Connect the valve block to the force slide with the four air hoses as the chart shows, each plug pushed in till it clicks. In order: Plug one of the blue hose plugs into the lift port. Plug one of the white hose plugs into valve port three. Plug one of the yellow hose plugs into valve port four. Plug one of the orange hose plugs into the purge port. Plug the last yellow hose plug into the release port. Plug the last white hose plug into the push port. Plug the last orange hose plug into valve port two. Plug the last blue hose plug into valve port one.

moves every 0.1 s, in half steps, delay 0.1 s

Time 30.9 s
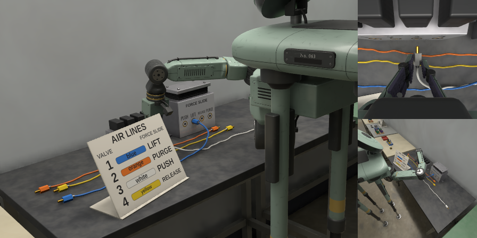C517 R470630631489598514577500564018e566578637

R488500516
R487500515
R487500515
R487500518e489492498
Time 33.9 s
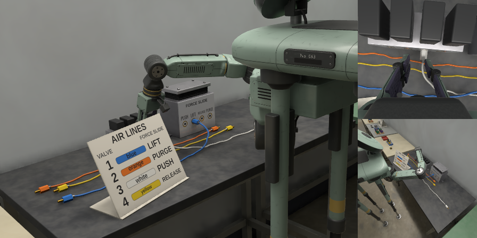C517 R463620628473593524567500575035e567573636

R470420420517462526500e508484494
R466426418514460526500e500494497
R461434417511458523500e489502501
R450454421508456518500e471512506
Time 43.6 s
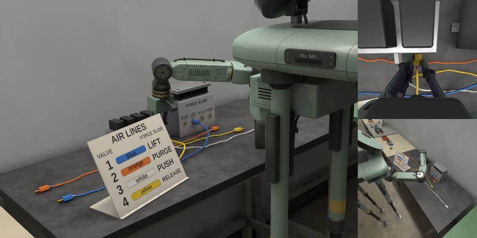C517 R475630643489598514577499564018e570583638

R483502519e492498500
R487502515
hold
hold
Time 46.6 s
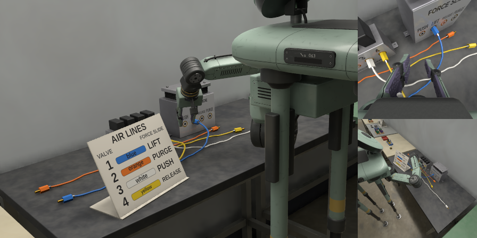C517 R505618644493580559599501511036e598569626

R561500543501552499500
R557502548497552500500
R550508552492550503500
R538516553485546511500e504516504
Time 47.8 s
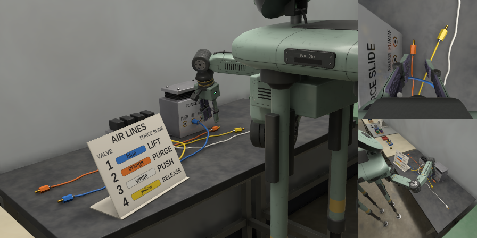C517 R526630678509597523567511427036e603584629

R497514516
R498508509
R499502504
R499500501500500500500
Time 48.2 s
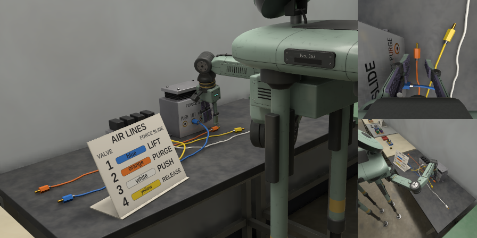C517 R526632681507597522565512425036e602586630

hold
hold
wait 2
R500504500500500500494
R501510501500500500489
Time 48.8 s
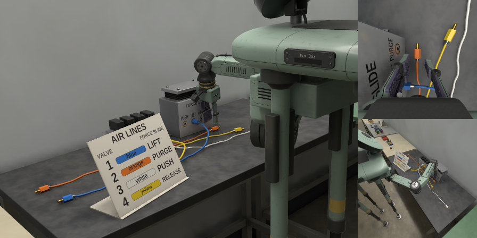C517 R526632681507597522565512425036e602586630

R502522504e503506500
R502534507e506512500
R503538508e504516501
R502532507
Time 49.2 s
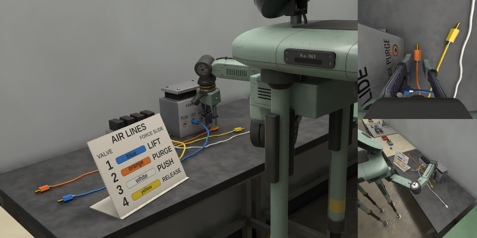C517 R526637682507597521565512425025e603588630

R502522504
R500514503
R501506501501500501500
hold
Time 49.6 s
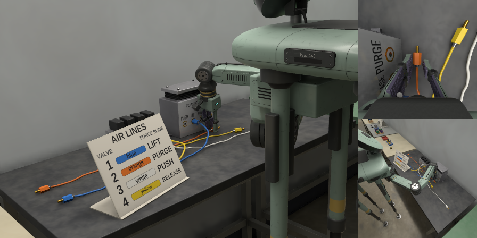C517 R526642683507597521565512425025e603590630

hold
R501504501500500500475
hold
hold
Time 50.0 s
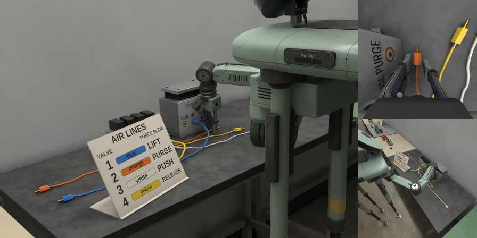C517 R526642683507597522565513425024e603590630

R499502501
hold
hold
hold
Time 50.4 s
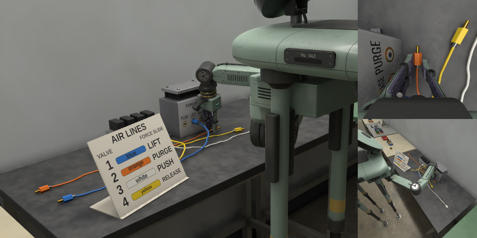C517 R526642683507597522565513425018e603590630

hold
R501498499
R503494494501500499500
R506482487504500496500
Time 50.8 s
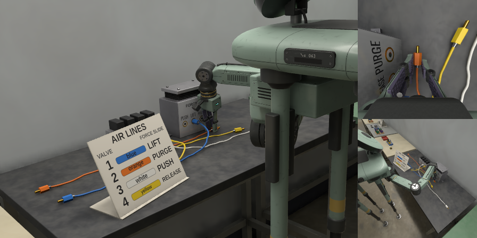C517 R527642683507597522565513425018e604590630

R510468480505498491500
R517456475508490485500
R521452473512484481500e510450482
R525450474517474475500
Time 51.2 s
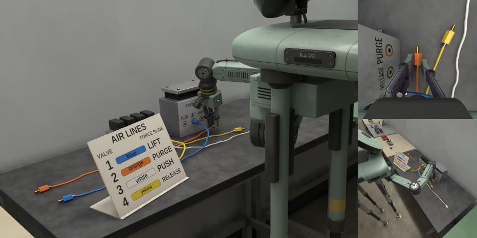C517 R529634678513595528569511429018e605583627

R528450477518466471500
R530452481520462472500
R529456483523460475500
R525462487521456479500e543470458
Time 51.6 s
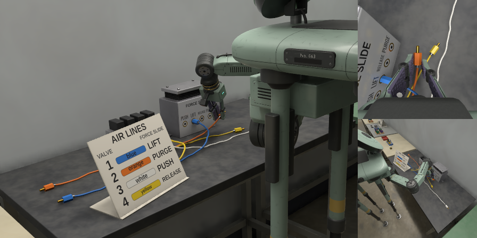C517 R535625674521587544584506447018e609575623

R521470492516454485500e548484455
R515480498511452491500e561506453
R511490502507446495500e567528452
R507496507501446499500e564540455
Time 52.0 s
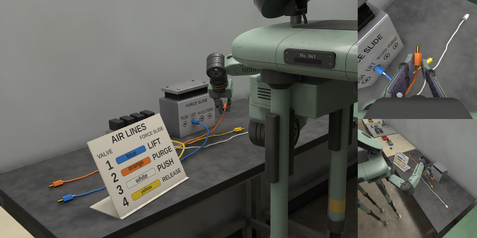C517 R539618672510578562599500484018e623574611

R506502508496446502500e557546457
R503508508487448499500
R502512510481450497500
R499516513474452493500
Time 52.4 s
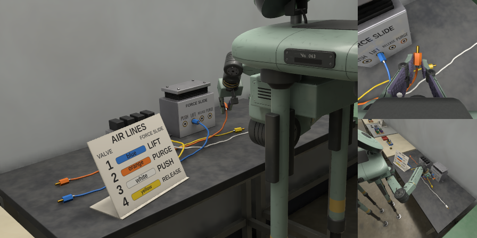C517 R540619673489580559598500518018e631581605

R499518513471454487500
R496520513471458485500
R496520513472460483500e467498537
R494522516475468483500e458490541
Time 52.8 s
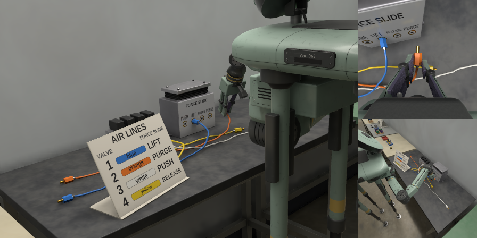C517 R540622676479591536587500550018e629586609

R490524518479478484500
R487524518485488487500
R488520516491494489500
R492512512
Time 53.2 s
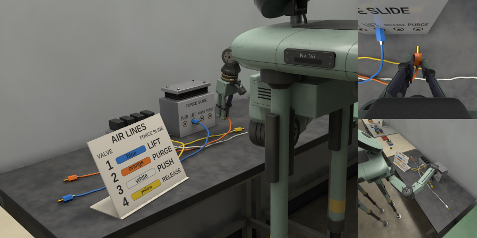C517 R538628680486598516576500565018e618585619

R495506506497500497500
R497502503
hold
hold
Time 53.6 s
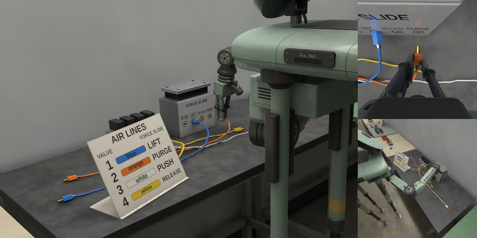C517 R537629681488598514576500565018e616585621

hold
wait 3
R497500503
R495502506
R490504515500498500500
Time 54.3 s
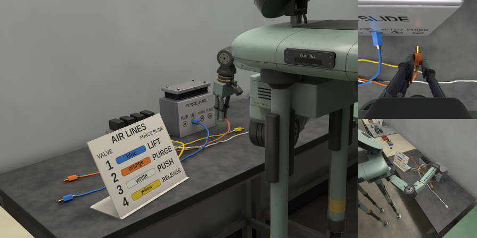C517 R536629682488598514576500565018e616585621

R486504519
R484504521
R486502519
R487500518
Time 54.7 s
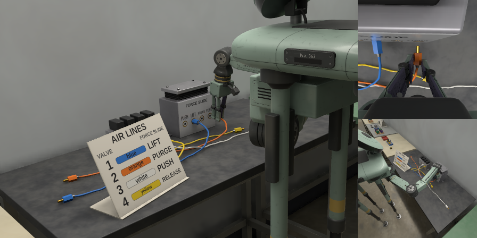C517 R533630686488598514575500566018e612586624

R487500515e485494508
R487500515
R485498516
R486500519
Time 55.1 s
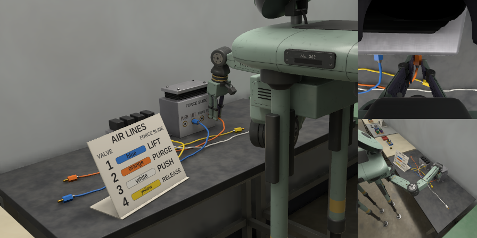C517 R531630689488598513575500566018e608585626

R486500519
R486500519
R487500515
R489500512
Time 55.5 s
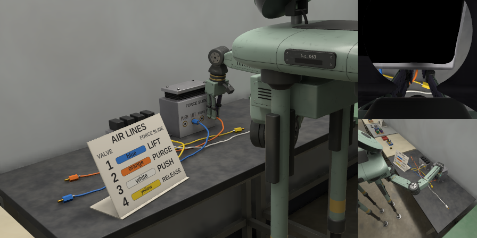C517 R530630690489599512575500566016e606585628

R491500510
R496500504
R501500499
R503500497
hold
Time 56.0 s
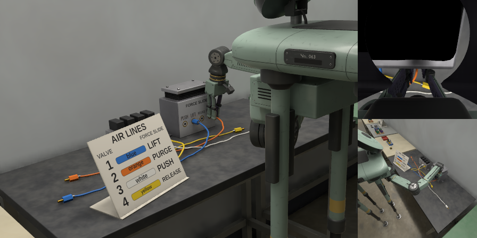C517 R530630690488598514575500566016e607585627

R500500497
hold
R500500497500500500519
hold
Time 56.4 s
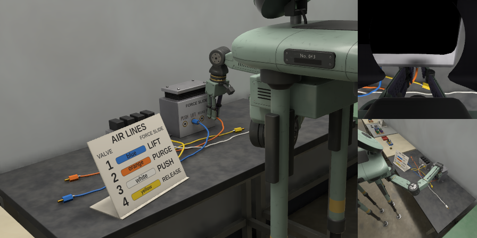C517 R530630690488598514575500566016e608586627

hold
hold
hold
hold
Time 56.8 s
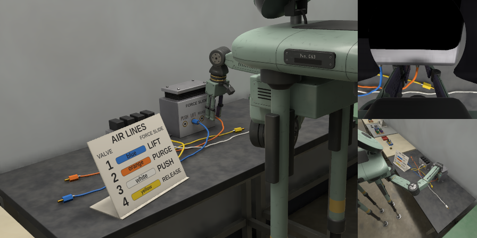C517 R530630690488598514575500566035e608586627

hold
R503496500501500501500
R504492498503500503500
R507482493506502505500e522492485
R512472487509506508500e533488475
R519468479516516512500
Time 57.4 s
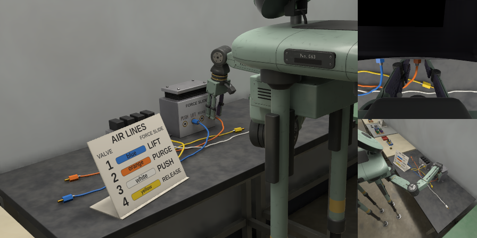C517 R531628689485598517576500565035e610585625

R523470475519524514500
R528474472524534516500
R528482471526542516500
R529486470528546514500e549484445
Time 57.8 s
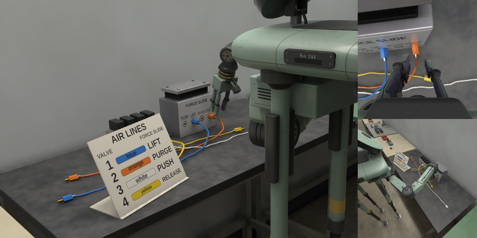C517 R535622684481592533586499551035e622584616

R531486471528546511500e538478451
R527488476523546507500e522474466
R524492479520548505500e502468483
R518496486514550502500e480462504
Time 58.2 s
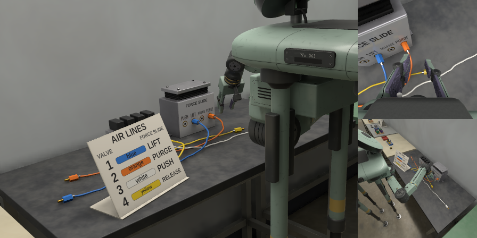C517 R542619678489582557598500519035e630579606

R514496494508554500500e465464525
R508498497504556498500e450476544
R506500500500554500500
R504502501496554502500
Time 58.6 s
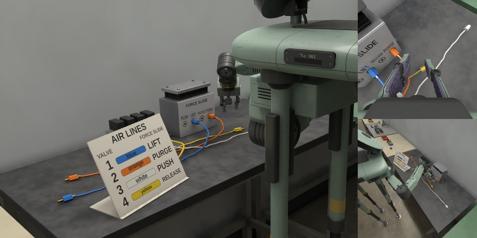C517 R545618676515577562597500476035e620572612

R504506498492554503500
R503514497486550506500e452494535
R504518498482548511500e463504529
R504522498478546518500e476518524
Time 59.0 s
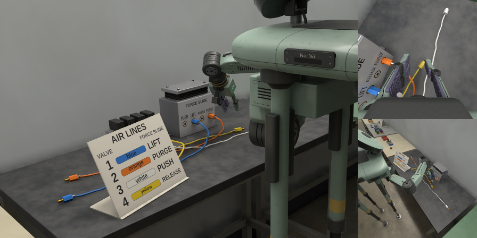C517 R546620676533582546581501441035e610571620

R503526497477544523500
R501528496477544525500e496526513
R500528497479542527500e503518505
R501528499484538526500e513524501
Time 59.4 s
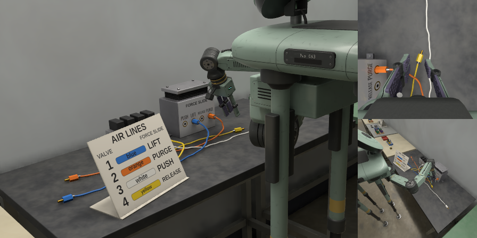C517 R546625675530593521557500418035e609576623

R503528500488532522500e514514496
R503524500491522516500e512500492
R501520501495514512500e509496492
R501514501e508500494
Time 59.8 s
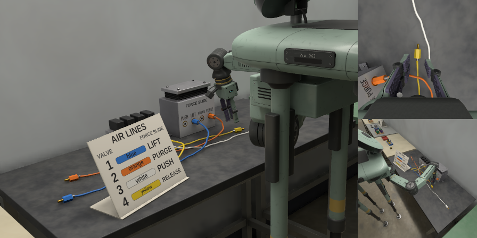C517 R547630675520598508539500408035e611578622

hold
R500502500
hold
hold
hold
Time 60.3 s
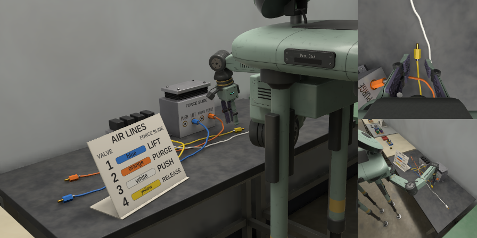C517 R547632675518598507537500407035e612578622

hold
R501504499500500500495
R503510500500502500489
R506522503
R506534503500502500500
R506538503
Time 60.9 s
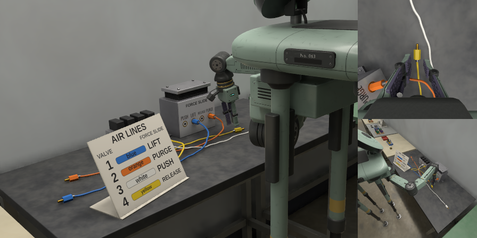C517 R548636676518598507536500407024e613580622

R506532503
R504520501
R503512500
R500506500
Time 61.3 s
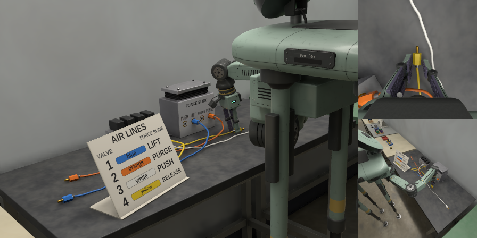C517 R549641676518598507536500407024e613583622

hold
R500502500500502500475
hold
hold
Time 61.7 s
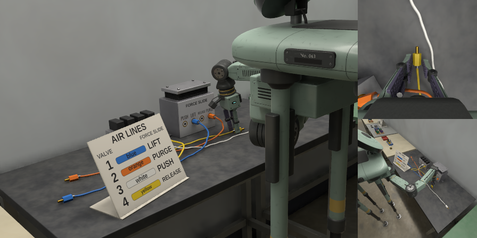C517 R549642676517598507535501406024e614583622

R500502500
hold
hold
hold
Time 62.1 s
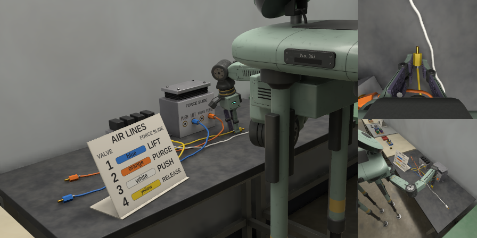C517 R549642676517598507535501406018e614583622

hold
R499498499500498497500
R499492499e494486500
R496480499503498494500
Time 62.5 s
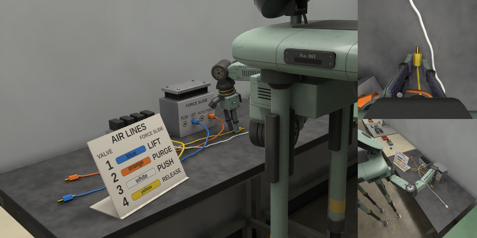C517 R549642676518598507535500406018e613582622

R493466496504494490500
R490456496506486484500
R490454496510478480500
R490454496513468477500
